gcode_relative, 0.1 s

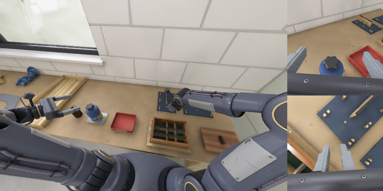R 464 -121 119, 36 7 -93, 75 -61 24, 20. L 325 448 252, 75 -55 -36, -60 -80 -3, 110. Base. Camera 50 12 672, 67 10 -74, 14 -99 0

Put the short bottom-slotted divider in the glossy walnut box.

T1 G91 G1 X28.5 Y1.0 Z-0.4 A2.8 B0.4 C-8.0 S19.9
T2 G91 G1 X0.5 Y0.2 Z-0.2
